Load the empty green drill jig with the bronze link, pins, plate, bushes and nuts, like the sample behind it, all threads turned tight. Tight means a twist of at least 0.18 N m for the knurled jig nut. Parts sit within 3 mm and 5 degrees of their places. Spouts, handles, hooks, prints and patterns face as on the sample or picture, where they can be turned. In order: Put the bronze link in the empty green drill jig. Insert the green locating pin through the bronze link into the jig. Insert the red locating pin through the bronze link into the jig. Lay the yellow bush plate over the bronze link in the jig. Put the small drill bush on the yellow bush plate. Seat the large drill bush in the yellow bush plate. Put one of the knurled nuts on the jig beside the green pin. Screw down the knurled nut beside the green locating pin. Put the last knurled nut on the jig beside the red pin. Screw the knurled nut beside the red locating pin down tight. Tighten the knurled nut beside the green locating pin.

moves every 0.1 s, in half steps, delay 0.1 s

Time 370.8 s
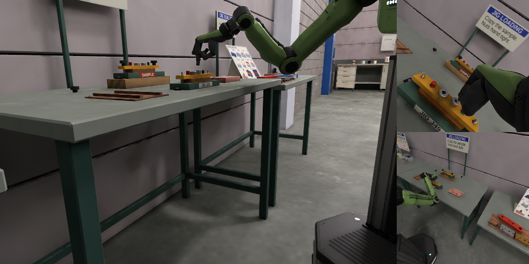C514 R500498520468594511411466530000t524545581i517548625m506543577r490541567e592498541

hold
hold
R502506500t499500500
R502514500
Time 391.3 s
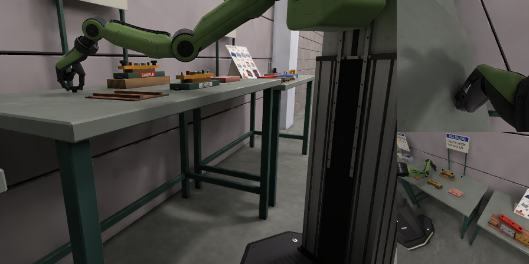C514 R391516489492591542402501481014t515527624i516566625m507544573r490540565e489484484

Rt501516495i501486496m500500497r500500497
Rt501515496m500500497
Rm500500497r500500497
Rm500500497r500501497
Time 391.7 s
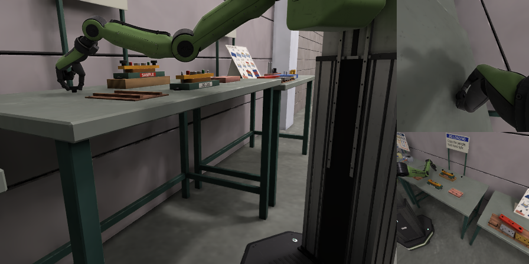C514 R391516489492591542402501481012t515528624i515567625m507544569r490540561e489484484

hold
Rm500500497r500501498
hold
R502492500m500500497r500501498
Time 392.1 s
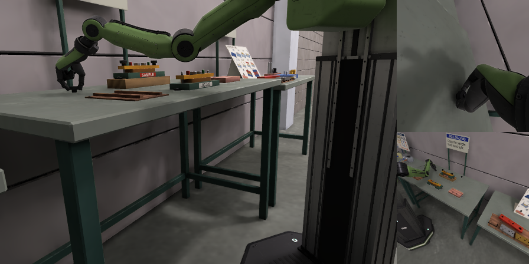C514 R391516489492591542402501481012t515528624i515567625m507544566r490541558e489484484

R502482500
R500464500
R498442500500502500500m500501499r500501499
R500428500
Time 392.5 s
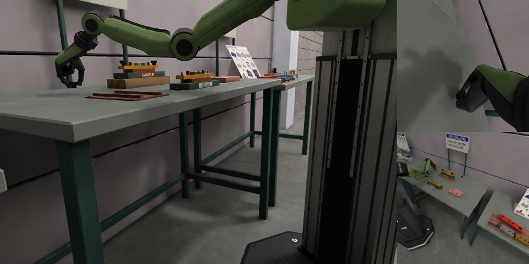C514 R391509489493591542402501482012t515528624i515567625m507544563r490543556e487482484

R500422500
R500420500t501517495i503484495
R500420500t501519494i503482494
R500422500500498500500t501520494i503481494
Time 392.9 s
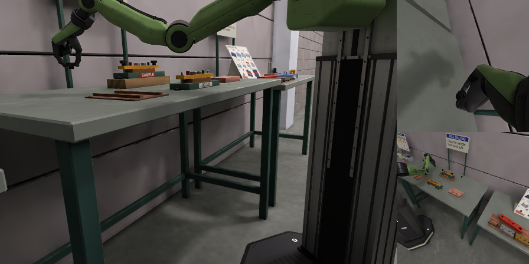C514 R390494489493591542402501482013t515528624i515566625m507545563r490543555e485477484

R500426500
R502438500500498500500
R502456500
R500476500
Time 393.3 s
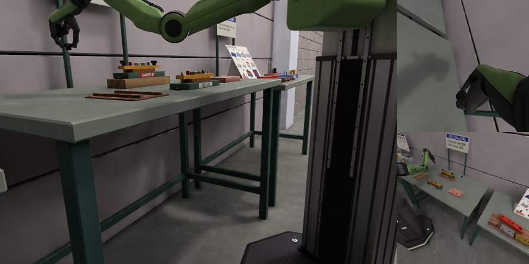C514 R391480489492591542402501480012t515528624i515566625m507545563r490543555e481470483

R500490500
hold
hold
hold
B494500498
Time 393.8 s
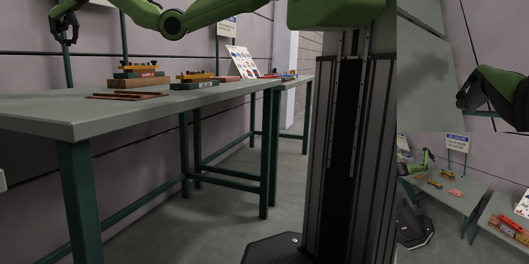C514 R391478489492591541402501480012t515528624i515566625m507545563r490543555e480468483

B484500494
B472500489
B462501484
B453501481
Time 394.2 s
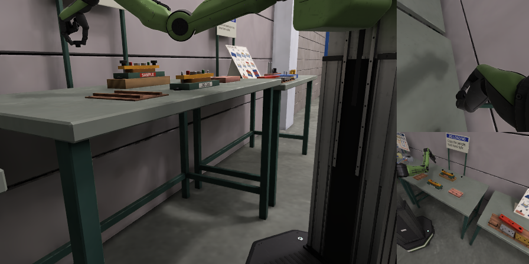C514 R399478496493591542402501482012t515528624i515566625m507545563r490543555e487468487

B445501479
R502498500 B439501478
B435501475
B434502475
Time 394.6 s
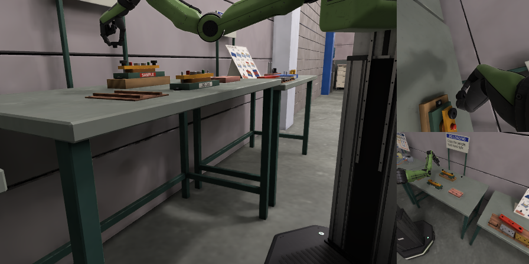C514 R426478518496591542401501489012t515528624i515566625m507545563r490543555e512468502

B435502474
B437501477
B441501480
B448501480
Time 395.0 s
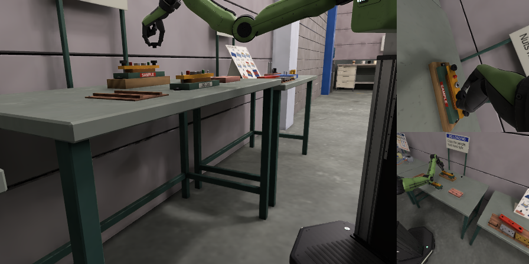C514 R463478542499591542400500497012t515528624i515566625m507545563r490543555e550468521

B456501482
R496502499 B465501487
R495502497 B476501491
B487500496
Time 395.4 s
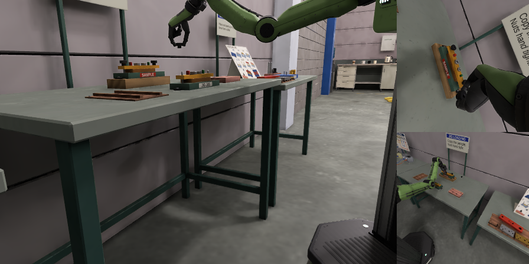C514 R481477554501591542400500501012t515528624i515566625m507545563r490543555e566468528

hold
hold
hold
hold
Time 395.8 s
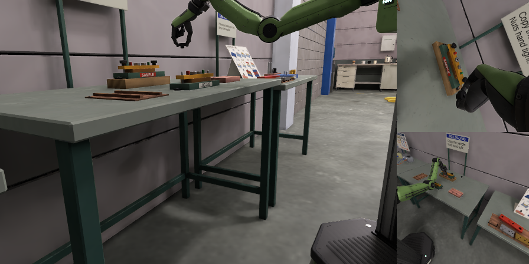C514 R482478554501591542400501502012t515528624i515566625m507545563r490543555e569468529

hold
hold
hold
R507502494
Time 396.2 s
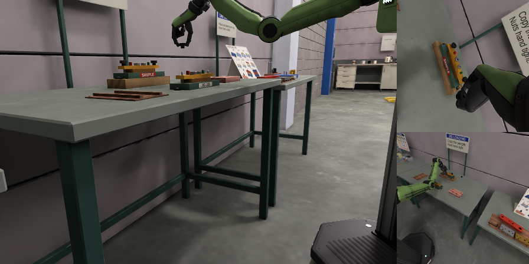C514 R483478555501591542400500502012t515528624i515566625m507545563r490543555e569468529

R519506486500502500500
R536514474500504500500
R554522462500506500500
R575530448
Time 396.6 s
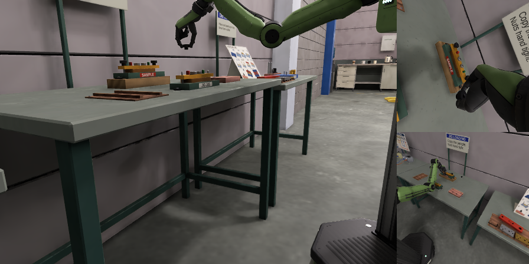C514 R488480551502591542400500504012t515528624i515566625m507545563r490543555e572473530

R587534439
R586532441
R572528451
R551520465
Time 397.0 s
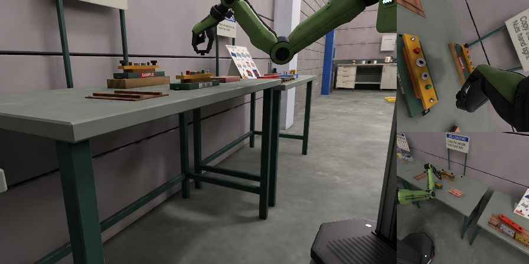C514 R508487538502591542400500505012t515528624i515566625m507545563r490543555e584491531

R530512479499498498500
R514506490
hold
R499500498
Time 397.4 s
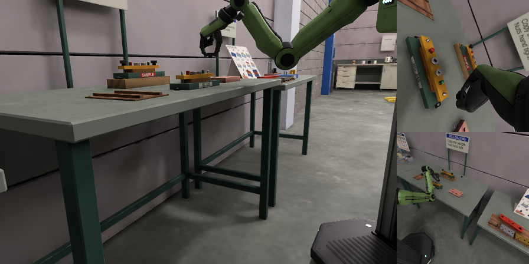C514 R512489535502591542400500504012t515528624i515566625m507545563r490543555e586493530

hold
hold
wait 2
R497506497
R493514496500498500500
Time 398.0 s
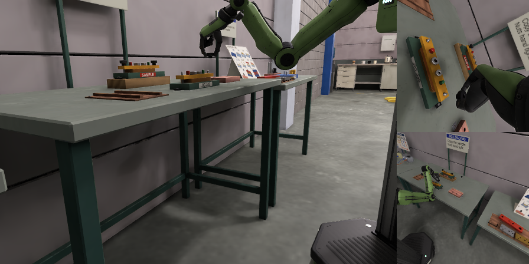C514 R511489535502591542400500504012t515528624i515566625m507545563r490543555e586493530

R490528494500496500500
R488536495502494499500
R493534496
R497522497500498500500
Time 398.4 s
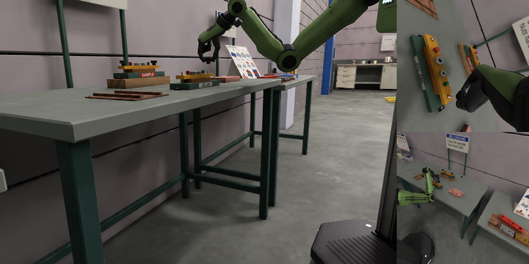C514 R509496534501590543400501500012t515528624i515566625m507545563r490543555e587496529

R499510498
hold
hold
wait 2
R502508499
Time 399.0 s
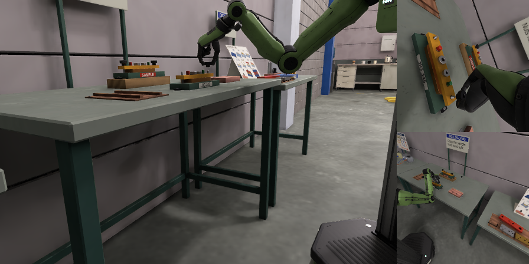C514 R509498534501591542400501500012t515528624i515566625m507545563r490543555e589497529

R502516499
R500518500
R500514500
R500508500
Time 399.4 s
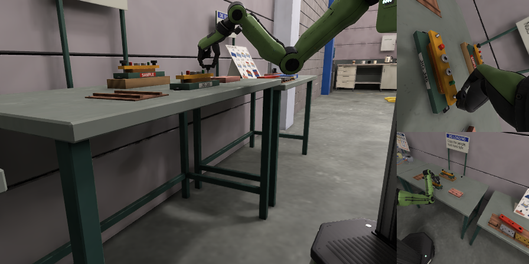C514 R509501534501591542400501500012t515528624i515566625m507545563r490543555e590498529

hold
hold
hold
hold
R502502499
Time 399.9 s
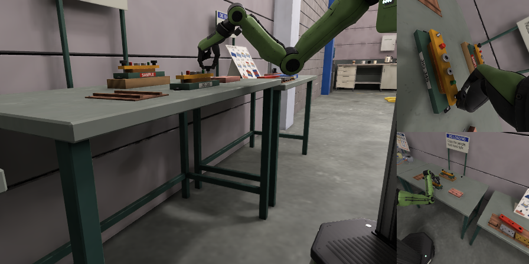C514 R509502534501591542400501500012t515529624i515566625m507545563r490543555e591498530

R502506499500498500500
R500508500
R500506500
R502504499
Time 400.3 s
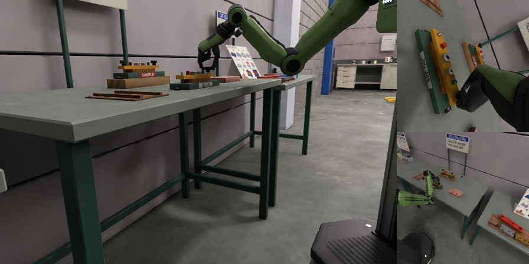C514 R509503534500590543400501499012t515529624i515567625m507545563r490543555e591499530

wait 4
R500500500500500500500
hold
hold
hold
R500500500
hold
hold
hold
Rt501513496i503486496
Rt500504499i501496499
Rt500499500i500501500
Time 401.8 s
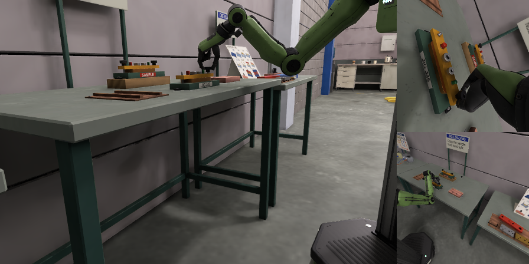C514 R509503534500590543400500499012t514529624i515567625m507545563r490543555e591499530

Rt500498500i499502500
Rt500497500i500503500
Rt500495500i500504500m500500501r500500501
Rt500494500i500504500m500499505r500498505
Ri500502500m500498507r500499505
Rt501498500m500498508r500499505
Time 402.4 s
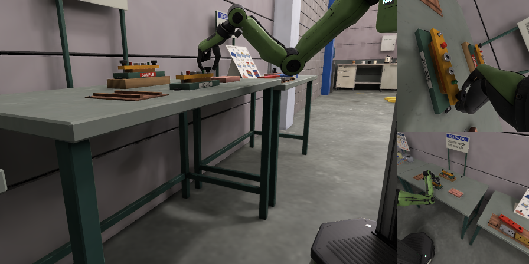C514 R509503534500590543400500499020t514523624i515572625m507545564r490543557e591499530

Rm499500506r500499505
Rm499501504r500499505
Rr500499504
hold
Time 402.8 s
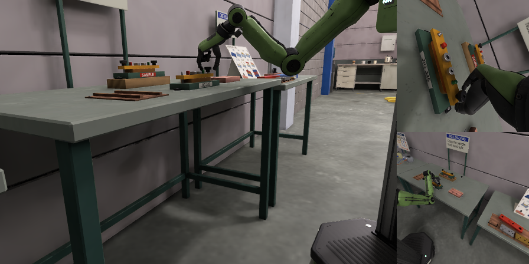C514 R509503534500590543400500499022t515521624i515573625m506543573r490541564e591499530

Rm500500501
hold
R494500502502498499500
R469500508508488500500
R455500508513480501500
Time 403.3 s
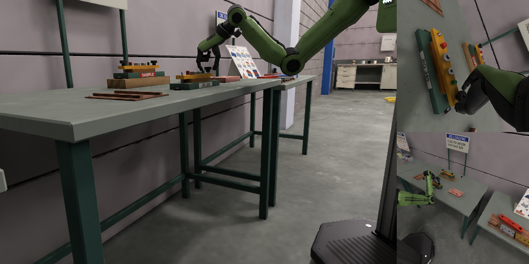C514 R508503534499590544400501497022t515521624i515573625m506543574r490540566e591499530

R478500479509480502500
R511500456502484501500t499511499
R542500466501494502500t501516499
R559498496501506502500t501514499
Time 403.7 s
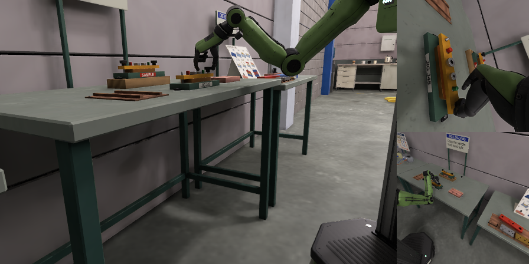C514 R506503530493588548401501485027t514516624i515573625m506543574r490540566e590499527

R549500534500518500500t501503500
R522500556500524500500t500498500
R482502557499518498500
R456504543i499487499
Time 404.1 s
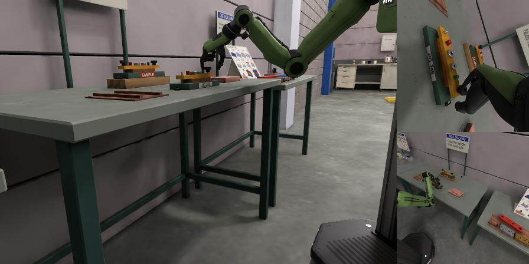C514 R513503536498587548400500497026t515522624i515582626m506544574r490540566e595501533

R445500503500492500500
R449498466500480500500i500498500
R480498443500478500500i500500501
R517498439501482502500t503504500i500501500
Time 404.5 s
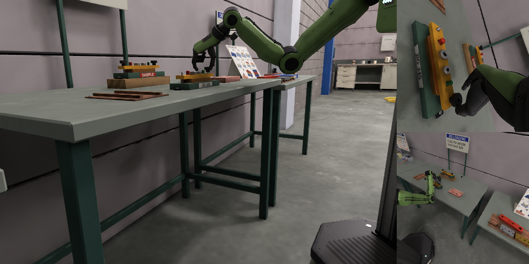C514 R503503536496587548401501490030t509513624i515572625m506543574r490540566e590497530

R547496460499494502500t508513500
R559498494500508500500t507514500
R547500535500518500500t502504500
R522500558500524500500t500499500
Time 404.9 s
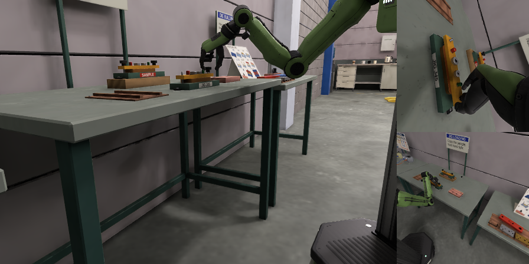C514 R513503532495588548400499490022t517523624i516577625m506544574r490540566e595502531

R483502559499518498500
R456502543t499498500i500487500
R445500503500492500500
R451500466500482500500i500498500
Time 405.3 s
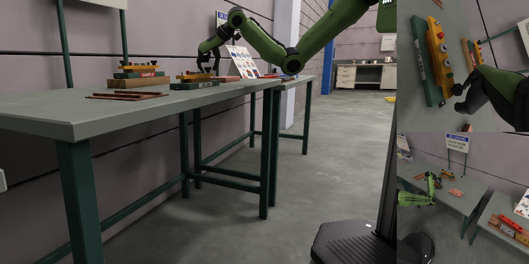C514 R508503540499588548400500498022t516521624i515573625m506543574r490540566e593499533

R482500443500478500500i500501500
R517496439501482502500t503505500
R548496462501494502500t508513500
R559498494500506500500t506513499
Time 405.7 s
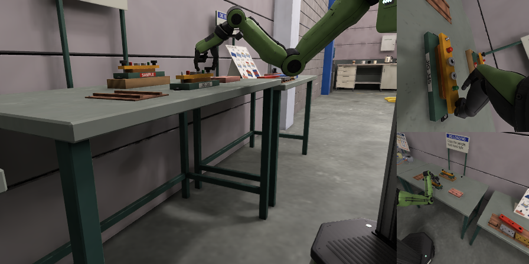C514 R506503530493588548401500484028t513516625i515573625m506544574r490540566e591500527

R546500533500518500500t501503500
R520500559500524500500t499499500
R483502559499518498500
R455504541i499487499
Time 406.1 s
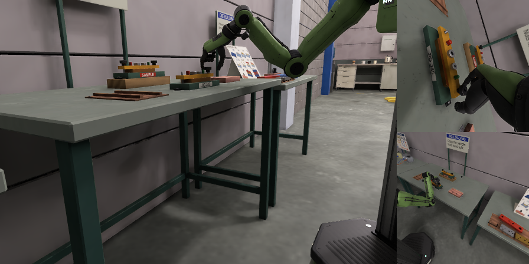C514 R513503536498587549400500496026t516522624i515582626m506544574r490540566e596501532

R445500503500492500500
R451498466500482500500i500498500
R483498445500480500500i500501500
R517498439501482502500
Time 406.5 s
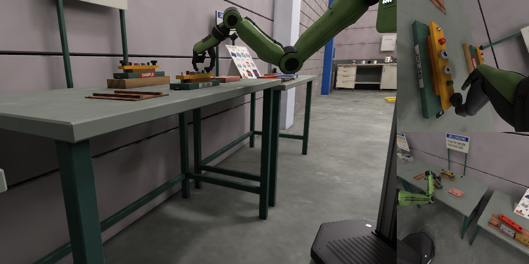C514 R504504535496588548401501488033t509510624i515572625m506543574r490540566e590498528

R546498463501494502500t508513500
R559498494500506500500t506513499
R546500533500518500500t501503500
R520500559500524500500t499499500
